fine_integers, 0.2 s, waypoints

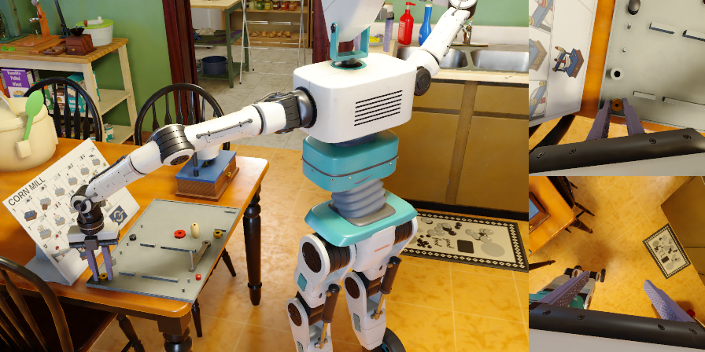R 364 -355 1215, 0 0 -100, 0 -100 0, 128. L 199 761 784, 0 0 -100, -42 -91 0, 27. Base. Camera -1022 916 1732, 76 -43 -49, -51 -86 -3
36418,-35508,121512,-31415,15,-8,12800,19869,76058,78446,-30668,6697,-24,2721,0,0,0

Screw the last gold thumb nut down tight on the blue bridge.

36420,-35506,121513,-31416,16,-8,12800,19862,76059,78433,-30668,6692,-31,20,17,-1,0
